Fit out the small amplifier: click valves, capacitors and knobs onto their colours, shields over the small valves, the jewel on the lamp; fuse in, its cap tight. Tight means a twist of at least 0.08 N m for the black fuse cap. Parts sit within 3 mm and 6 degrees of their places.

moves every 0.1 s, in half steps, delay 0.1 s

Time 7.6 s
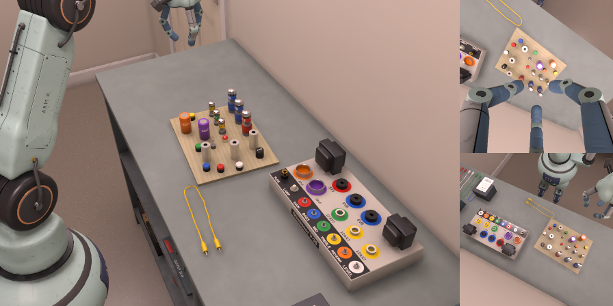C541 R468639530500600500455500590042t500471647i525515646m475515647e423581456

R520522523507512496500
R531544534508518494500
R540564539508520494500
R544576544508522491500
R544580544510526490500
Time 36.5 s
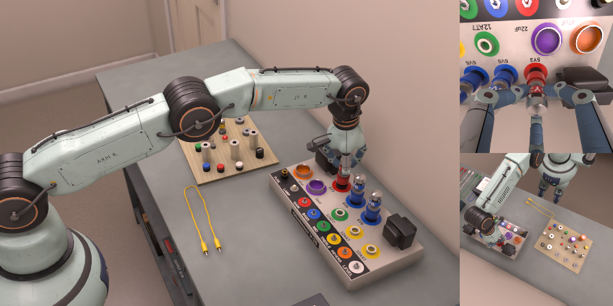C541 R566706477511599506511493599022t500481645i516510645m484509645e478634444

R501528501m534478472
R501528501t500528483i465479472m535479471
hold
hold
R501514501500500503500t500515492i480488488m520488488
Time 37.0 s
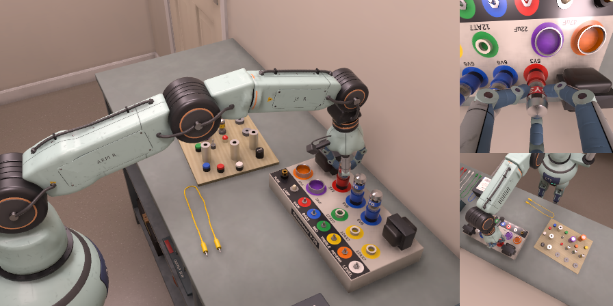C541 R566708477511599506511492599022t500482645i516511644m484510645e478635444

R501508501t500499500i499500500m501500500
R501506501t500498500i502501500m499501500
R500504500t500497500i503502500m497502500
R500486500
R500460500
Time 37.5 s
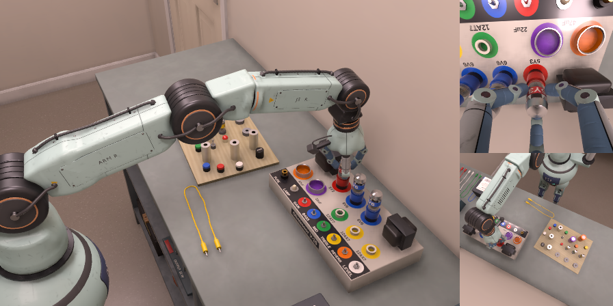C541 R566708477510599506511493599028t500478645i519512645m482511645e479636444

R497428503500500497500
R490414507t500499500m498501500
R465428530t500497501i502501501m497501501
R442456553500500503500i503501501m497501501
R427478566t500497501m497501501
